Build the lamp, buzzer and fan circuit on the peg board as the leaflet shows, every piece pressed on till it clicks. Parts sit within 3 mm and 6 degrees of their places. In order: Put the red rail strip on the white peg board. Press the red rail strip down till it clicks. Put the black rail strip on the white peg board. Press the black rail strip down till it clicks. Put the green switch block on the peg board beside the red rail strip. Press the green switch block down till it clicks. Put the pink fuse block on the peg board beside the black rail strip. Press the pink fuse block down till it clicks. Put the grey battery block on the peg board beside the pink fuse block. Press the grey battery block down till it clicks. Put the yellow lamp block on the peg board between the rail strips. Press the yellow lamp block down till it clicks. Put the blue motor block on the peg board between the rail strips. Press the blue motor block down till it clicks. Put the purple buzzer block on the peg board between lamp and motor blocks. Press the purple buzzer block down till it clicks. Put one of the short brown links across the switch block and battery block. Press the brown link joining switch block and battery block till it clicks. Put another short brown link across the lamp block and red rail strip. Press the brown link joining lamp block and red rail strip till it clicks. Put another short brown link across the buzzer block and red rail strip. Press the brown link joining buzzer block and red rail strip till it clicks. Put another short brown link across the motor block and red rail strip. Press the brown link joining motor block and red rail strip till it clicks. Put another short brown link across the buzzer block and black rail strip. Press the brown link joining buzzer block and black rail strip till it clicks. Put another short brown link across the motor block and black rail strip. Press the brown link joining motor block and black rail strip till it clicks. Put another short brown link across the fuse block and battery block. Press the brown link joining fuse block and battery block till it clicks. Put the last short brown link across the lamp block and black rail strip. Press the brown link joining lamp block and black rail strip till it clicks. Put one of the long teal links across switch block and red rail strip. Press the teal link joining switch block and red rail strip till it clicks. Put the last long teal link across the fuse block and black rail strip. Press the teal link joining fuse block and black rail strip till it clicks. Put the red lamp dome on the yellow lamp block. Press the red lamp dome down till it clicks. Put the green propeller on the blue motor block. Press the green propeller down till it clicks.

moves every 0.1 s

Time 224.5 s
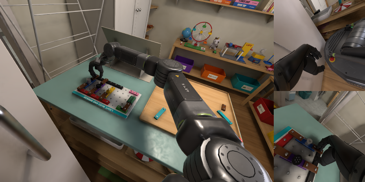C541 R451611394499600500408499540027t515525624i523567625m506567624r490540566l478539559e536559341 L465702167508598515521513403031t515477624i521430626m504430625r488429622l472427609e487590110 E455534

R500513500
R501516500i501502501m500502501
R501518500i501503502m500503502
Ri501504502
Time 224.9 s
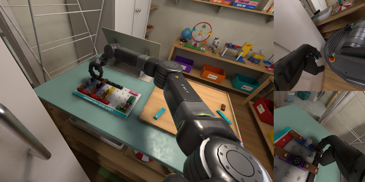C541 R450612394497600501408497540025t515525624i523565624m506566624r490540566l478539559e536560341 L464703168508598515521513403031t515477624i521430626m504430625r488429622l472427609e486591111 E455534

Ri501505502m500504502
Ri501506502m500505502
R502517499499499496500i501507503m500506503
Ri502508503
R502511500i502509503m501507503e498498500
R502500500e499493500
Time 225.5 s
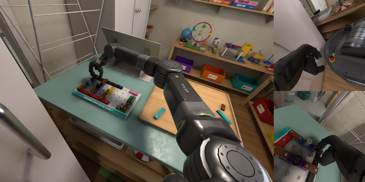C541 R450611394498600501408498540027t515525624i524566626m507568625r490540566l478539559e536560341 L464703168508598515521513403031t515477624i521430626m504430625r488429622l472427609e486591111 E455534

R503489499t500499500i502510502m500507502l500500501e502490500
R506480499i501509501e507488501
R521474499i500500499m500500499
R544479497i499495498m500497498
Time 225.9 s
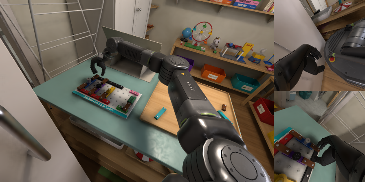C541 R457604393500600501408500539034t515525624i525574626m507573626r490540566l478539560e541555340 L465702167509598515521513403031t515477624i521430626m504430625r488429622l472427609e487590110 E455534

R562484496m500496498
R569490495i499497499
R565494496
R557496496
